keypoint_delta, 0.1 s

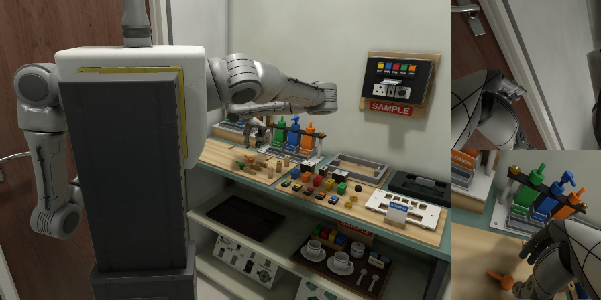R 123 514 1281, -11 99 -2, 88 11 46, 38, tips 14 24 134, 26 78 135, 6 78 135, -11 43 71. L -529 171 876, -32 -90 -30, 94 -35 6, 104, tips 9 10 133, 25 -112 135, 6 -113 135, -11 -113 131. Base. Camera 612, 0 39 92, 100 0 0

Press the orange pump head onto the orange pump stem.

R491526496493500504507501495t500501500m500500500r500500500 L500500500 B500500500
